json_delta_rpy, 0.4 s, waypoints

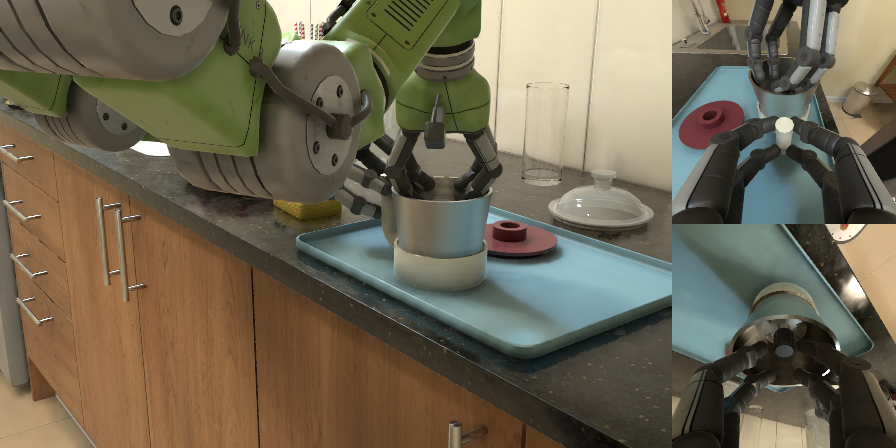R 474 -34 96, 30 22 -93, -60 80 -1, 32, tips 18 -25 146, 18 23 146, -18 17 146, -18 -18 145. L 477 54 73, -13 -85 -50, -99 15 0, 7, tips 19 12 146, 18 -12 146, -18 -11 146, -18 11 146. Base. Camera -192 -585 333, 65 70 -30, 73 -68 -1

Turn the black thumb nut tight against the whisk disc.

{"right": {"position": {"x": -2.9, "y": 1.0, "z": 17.9}, "rotation": {"roll": 0.0, "pitch": 0.1, "yaw": 9.1}, "grip": 0.23, "thumb": {"thumb_x": 0.5, "thumb_y": 2.0, "thumb_z": 0.0}, "index": {"index_x": 0.0, "index_y": 0.3, "index_z": 0.1}, "middle": {"middle_x": 0.0, "middle_y": 4.4, "middle_z": 0.2}, "ring": {"ring_x": 0.0, "ring_y": -4.3, "ring_z": 0.9}}, "left": {"position": {"x": -0.2, "y": 0.2, "z": 0.3}, "rotation": {"roll": -0.2, "pitch": 0.1, "yaw": 0.1}, "grip": 0.00, "thumb": {"thumb_x": -0.1, "thumb_y": -5.2, "thumb_z": -2.2}, "index": {"index_x": 2.0, "index_y": 8.0, "index_z": -4.0}, "middle": {"middle_x": 1.0, "middle_y": 4.9, "middle_z": -1.9}, "ring": {"ring_x": 2.0, "ring_y": -4.9, "ring_z": -1.9}}, "base": {"forward": -0.1, "left": 0.0, "turn_left": 0.0}}
